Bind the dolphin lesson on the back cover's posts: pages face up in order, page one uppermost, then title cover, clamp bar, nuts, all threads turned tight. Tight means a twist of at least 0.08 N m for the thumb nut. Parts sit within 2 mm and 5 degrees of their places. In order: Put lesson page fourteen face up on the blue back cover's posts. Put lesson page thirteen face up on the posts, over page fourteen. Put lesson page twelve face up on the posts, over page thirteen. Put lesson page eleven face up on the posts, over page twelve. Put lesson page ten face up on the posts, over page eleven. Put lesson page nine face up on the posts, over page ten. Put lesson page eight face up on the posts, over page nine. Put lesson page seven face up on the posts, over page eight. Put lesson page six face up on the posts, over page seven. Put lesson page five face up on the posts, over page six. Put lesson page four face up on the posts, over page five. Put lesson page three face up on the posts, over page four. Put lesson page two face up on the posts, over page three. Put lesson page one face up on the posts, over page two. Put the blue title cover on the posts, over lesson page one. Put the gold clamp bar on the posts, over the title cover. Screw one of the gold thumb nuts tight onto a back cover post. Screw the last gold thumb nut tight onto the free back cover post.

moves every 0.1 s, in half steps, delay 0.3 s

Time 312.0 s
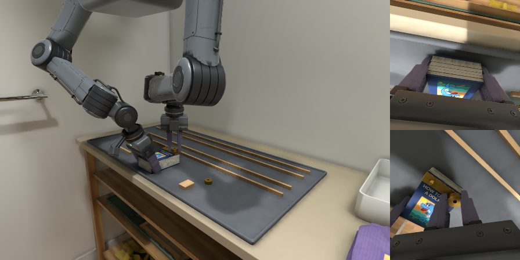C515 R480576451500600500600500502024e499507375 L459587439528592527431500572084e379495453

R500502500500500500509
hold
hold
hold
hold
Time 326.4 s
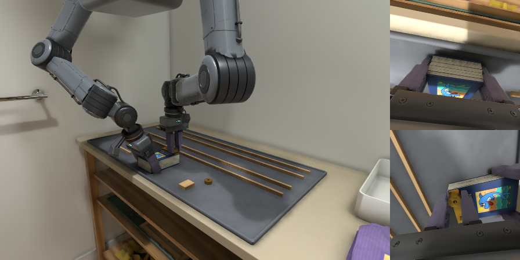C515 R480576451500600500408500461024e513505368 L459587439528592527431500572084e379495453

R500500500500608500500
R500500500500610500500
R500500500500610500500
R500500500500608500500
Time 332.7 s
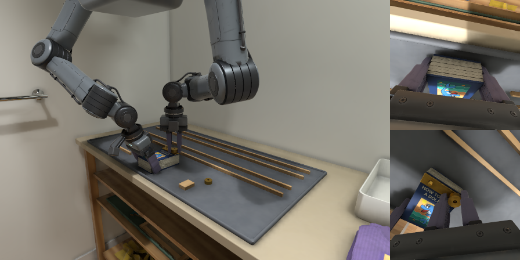C515 R480576451500600500600500502024e519507383 L459587439528592527431500572084e379495453

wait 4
R499500502500546500500
R499500502500594500500
R500500500502608501500
R500500500502608501500
R500500500500608500500
R500500500500608500500
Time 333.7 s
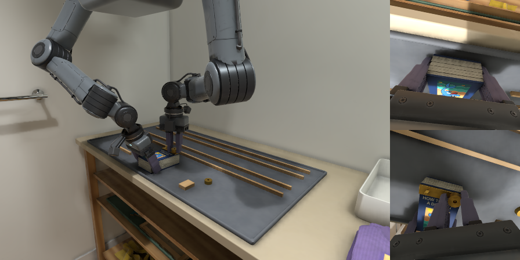C515 R480576451500600500586500448024e516506377 L459587439528592527431500572084e379495453

R500500500500610500500
R500500500500610500500
R500500500500608500500
R500500500500606500500
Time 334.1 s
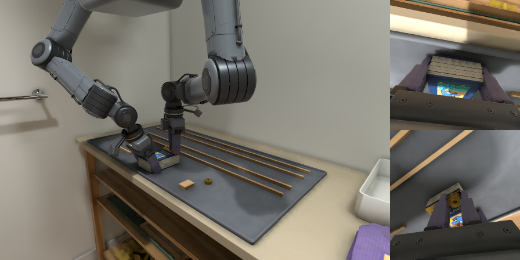C515 R480576451500600500518500402024e514505372 L459587439528592527431500572084e379495453

R500500500500606500500
R500500500500608500500
R500500500500608500500
R500500500500606500500
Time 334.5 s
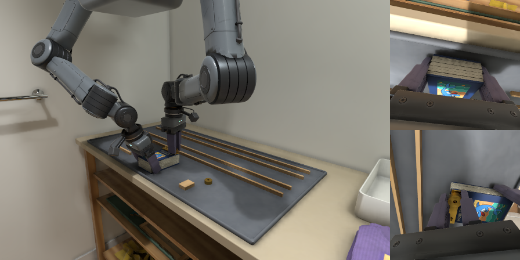C515 R480576451500600500431500427024e513505369 L459587439528592527431500572084e379495453

R500500500500606500500
R500500500500608500500
R500500500500608500500
R500500500500606500500
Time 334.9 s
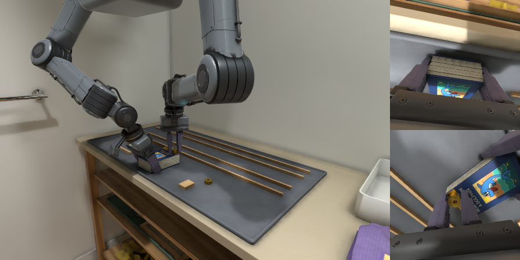C515 R480576451500600500400500502024e512505368 L459587439528592527431500572084e379495453

R500500500500606500500
R500500500500608500500
R500500500500608500500
R500500500500606500500
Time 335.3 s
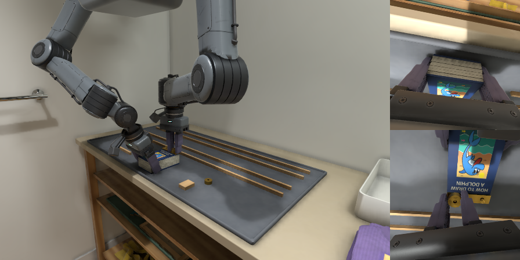C515 R480576451500600500435500576024e509505369 L459587439528592527431500572084e379495453

R500500500500606500500
R500500500500608500500
R500500500500608500500e466504517
R500500500500608500500e483502511
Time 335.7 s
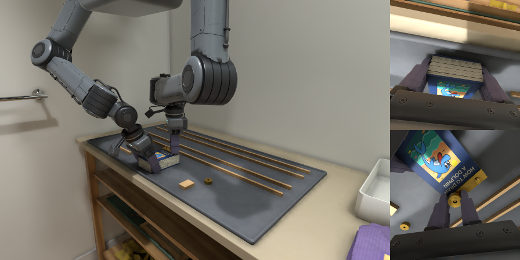C515 R480576451500600500502500600024e503506372 L459587439528592527431500572084e379495453

R500500500500606500500e496500505
R500500500500606500500e497498501
R499500502500608500500e497498501
R499500502500600500504e499500502
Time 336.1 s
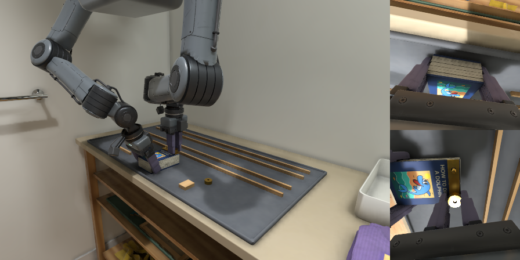C515 R480576451500600500575500566023e498507374 L459587439528592527431500572084e379495453

R500500500500562500500
R500500500500522500500
hold
hold
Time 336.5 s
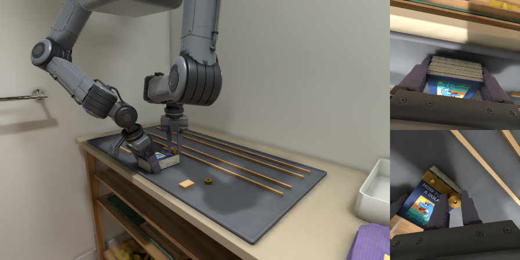C515 R480576451500600500600500505024e497507374 L459587439528592527431500572084e379495453

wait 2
R500500500500536500500e496500500
R500500500500566500500
R500500500500548500500e481498503
hold
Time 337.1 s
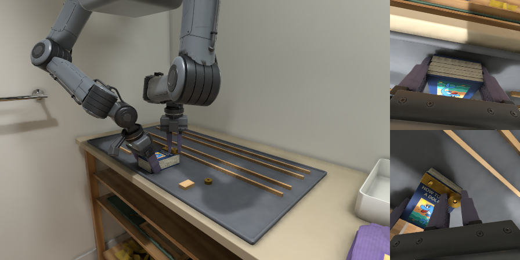C515 R480576451500600500600500492024e497507375 L459587439528592527431500572084e379495453

hold
R500500500500500500500
R500500500500506500500
R500500500500536500500
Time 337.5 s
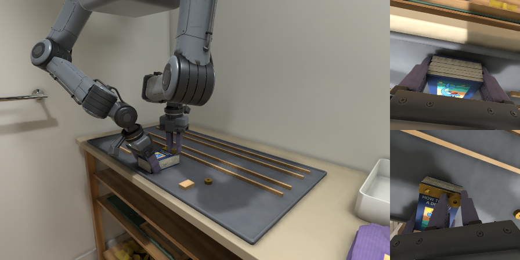C515 R480576451500600500596500471023e494506375 L459587439528592527431500572084e379495453

R500500500500560500500
R499500497500544500500
hold
hold
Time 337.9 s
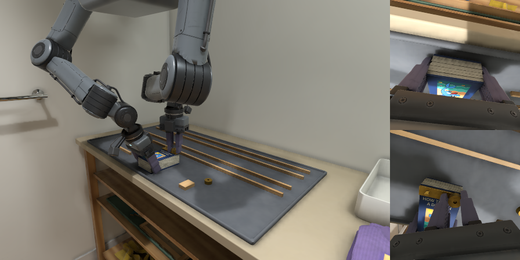C515 R480576451500600500589500454023e488506375 L459587439528592527431500572084e379495453

R500500500500502500510
R500500500500502500509
hold
hold
hold
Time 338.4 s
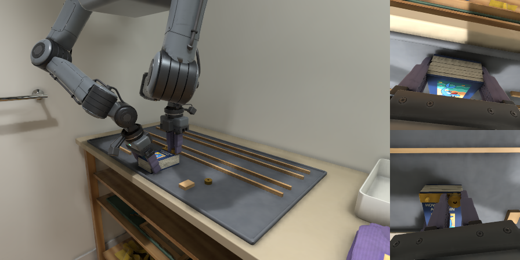C515 R480576451500600500582500442023e486505375 L459587439528592527431500573084e379495453

hold
R500500500500492500500e516504502
R500500500500456500500e545508500
R502500501500418500500
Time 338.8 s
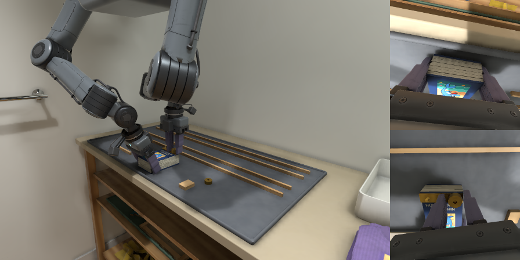C515 R480576451500600500581500442032e486505375 L459587439528592527431500572084e379495453

R502500501500402500500
R500498500500400500500
R500498500499400502500
R500500500499400502500
